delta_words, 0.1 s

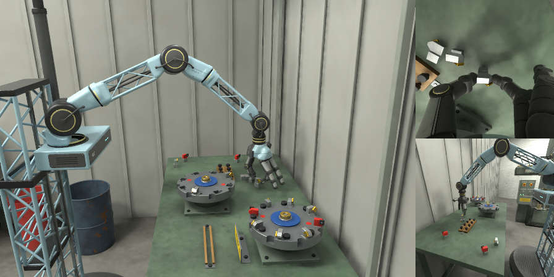R 221 688 1503, 0 100 -1, 73 -1 -68, 26, tips 0 -26 175, 30 108 170, 0 24 177, -30 110 168. Base. Camera 1595, -1 31 95, 100 3 0

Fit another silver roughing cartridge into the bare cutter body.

R left 9 up 40 near 10 cw 1 close 15t500523491i500495503m500466485r500492505
